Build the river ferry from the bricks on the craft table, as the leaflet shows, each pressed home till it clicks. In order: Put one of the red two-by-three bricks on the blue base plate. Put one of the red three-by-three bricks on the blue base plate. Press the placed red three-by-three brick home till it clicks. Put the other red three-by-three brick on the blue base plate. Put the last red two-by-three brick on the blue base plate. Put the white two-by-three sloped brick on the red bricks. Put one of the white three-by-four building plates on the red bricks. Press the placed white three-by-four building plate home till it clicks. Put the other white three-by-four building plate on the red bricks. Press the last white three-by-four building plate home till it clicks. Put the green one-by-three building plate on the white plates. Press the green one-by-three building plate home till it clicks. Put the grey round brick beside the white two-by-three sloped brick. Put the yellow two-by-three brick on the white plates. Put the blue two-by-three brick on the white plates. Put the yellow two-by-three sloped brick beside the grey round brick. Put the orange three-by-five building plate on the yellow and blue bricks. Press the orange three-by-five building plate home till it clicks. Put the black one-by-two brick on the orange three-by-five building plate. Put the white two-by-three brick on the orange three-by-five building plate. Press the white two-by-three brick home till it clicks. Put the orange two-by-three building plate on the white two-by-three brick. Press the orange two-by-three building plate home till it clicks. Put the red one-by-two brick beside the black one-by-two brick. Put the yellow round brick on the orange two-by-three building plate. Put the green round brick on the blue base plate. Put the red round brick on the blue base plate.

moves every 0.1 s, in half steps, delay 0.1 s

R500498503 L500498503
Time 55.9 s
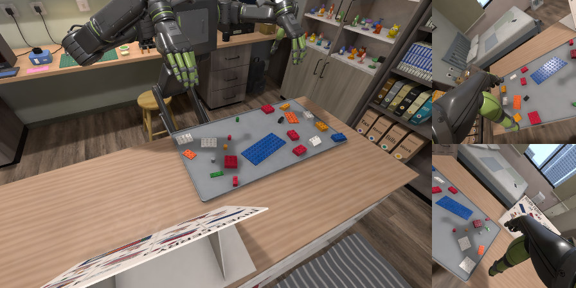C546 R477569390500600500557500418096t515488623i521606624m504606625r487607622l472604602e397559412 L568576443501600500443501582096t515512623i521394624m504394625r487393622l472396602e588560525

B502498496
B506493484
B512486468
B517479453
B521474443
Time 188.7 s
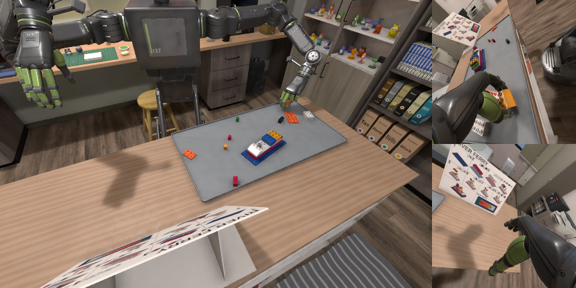C546 R401569364500600500516500401096t515488623i521606624m504606625r487607622l472604602e338560418 L589635455500600500571500571042t515482624i523426625m506426625r490460559l479459553e573557527

L455440424502454503500
L446456406504444505500r500499499l500499499
L444470400502440506500
L448484409501446504500
L452492421500452503500r499499499e514480456
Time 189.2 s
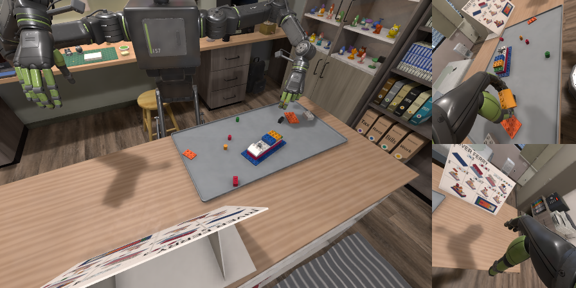C546 R401569364500600500516500401096t515488623i521606624m504606625r487607622l472604602e338560418 L576625431496600501529500596042t515482624i524426625m507426625r490458557l478458552e574553523

L455496428500456503500
L455498431501456504500
L455496428499456506500
L456498426498454504500
L453498418498448504500
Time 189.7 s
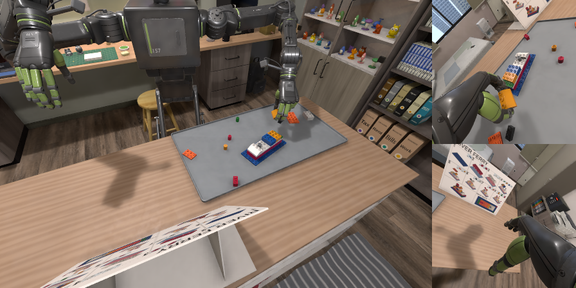C546 R401569364500600500516500401096t515488623i521606624m504606625r487607622l472604602e338560418 L564624411492600499489500599042t515482624i524426625m507426625r490458556l478458551e579557509

L448498409498442504500
L446498403497440502500
L444500404497440502500
L457506427497454502500
L473514458498472501500
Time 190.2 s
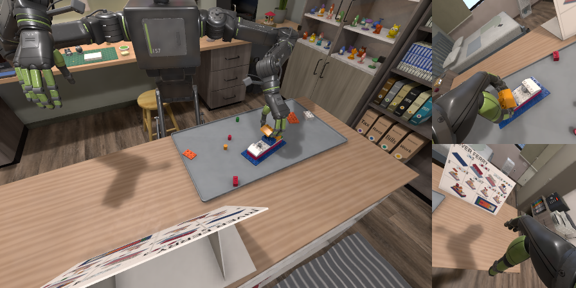C546 R401570363500600500516500401096t515488623i521606624m504606625r487607622l472604602e338560418 L550625386490599493442500582042t515482624i524426625m507426625r490458556l478458551e578577479

L488514484500486500500
L496512498
L501508502499498498500
L500504500
hold
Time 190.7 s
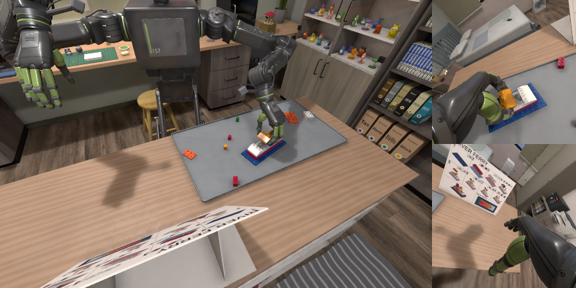C546 R401569364500600500516500401096t515488623i521606624m504606625r487607622l472604602e338560418 L549628384491599491437501577042t515482624i524426625m507426625r490458556l478458551e576580475

hold
hold
hold
L501504502498498501500
L501510502498496501500
L501510502500496500500
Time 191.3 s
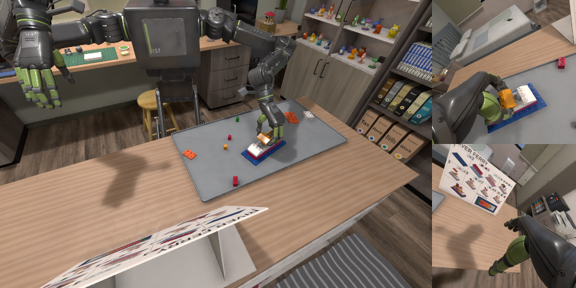C546 R401570364500600500516500401096t515488623i521606624m504606625r487607622l472604602e338560418 L549629384491599491435501576042t515482624i524426625m507426625r490458556l478458551e576581475

L498506501t504466490r500499499l500500499
L500502503
L502500503
L502500503502500496500
L498502501507500492500
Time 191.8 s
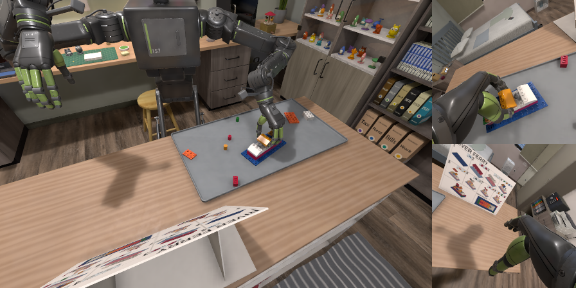C546 R401570364500600500516500401096t515488623i521606624m504606625r487607622l472604602e338560418 L550631384492599492435501576042t516482625i524426625m507426625r490457556l478458551e576581475

L496506498510500487500e491502472
L496508498510500487500
L497506500507500492500
L497506502
hold
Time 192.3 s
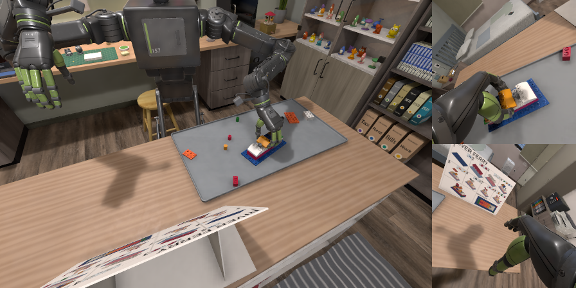C546 R401570363500600500516500401096t515488623i521606624m504606625r487607622l472604602e338559418 L549633384500600499435501576042t516482625i524426625m507426625r490457556l478458551e574582470

hold
hold
L498500501
L500502503502502499500
L500504503
hold
